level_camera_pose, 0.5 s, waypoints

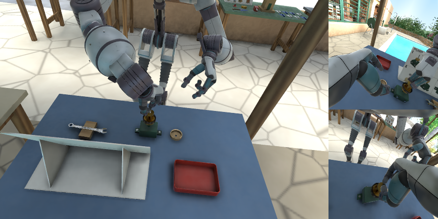R 0 570 578, 1 100 0, 56 -1 83, 0, tips 24 43 133, 27 71 135, 9 55 81. L 168 513 665, -65 64 -40, -52 1 86, 36, tips 21 -19 153, 21 -97 154, 8 -54 93. Camera 716, 7 69 72, 99 -10 0
R500643394501600500556499583000t500500500i500500500m500500500 L542628416435564460448501586036t500500500i500500500m500500500

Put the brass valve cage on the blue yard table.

R494634395501600499569500572000t500501499i500497499m500500503
